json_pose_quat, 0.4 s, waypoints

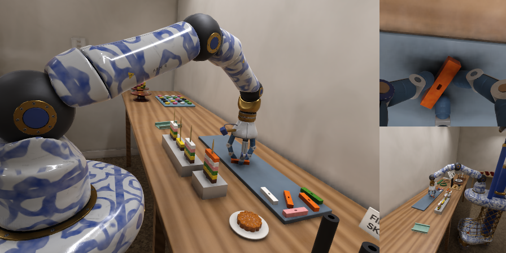R 613 250 30, 0 0 -100, 41 91 0, 25, tips 0 -20 147, 18 11 146, -18 10 147. Base. Camera 167 -382 383, 34 89 -31, 94 -33 7
{"arm": {"position": [0.613, 0.250, 0.030], "rotation": [0.001, -0.212, -0.977, 0.002], "gripper": 0.025, "thumb": [0.000, -0.020, 0.147], "index": [0.018, 0.011, 0.146], "middle": [-0.018, 0.010, 0.147]}, "base": [0.000, 0.000, 0.000]}

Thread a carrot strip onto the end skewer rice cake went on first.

{"arm": {"position": [0.612, 0.250, 0.041], "rotation": [0.001, -0.208, -0.978, 0.002], "gripper": 0.006, "thumb": [0.000, -0.014, 0.145], "index": [0.013, 0.007, 0.145], "middle": [-0.013, 0.007, 0.145]}}
